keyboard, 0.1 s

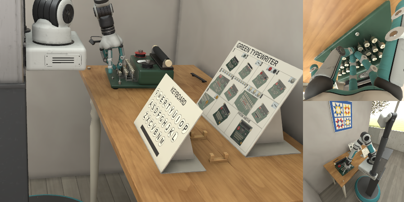R -120 518 1939, 26 96 5, 95 -26 18, 5, tips 0 -10 147, 113 -36 129, 6 8 147, -8 8 147, -113 -37 129. Base. Camera 580, 2 33 94, 100 -7 0

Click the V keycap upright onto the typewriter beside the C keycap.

> d1 r4 s3 x2 middle 0 0 -1
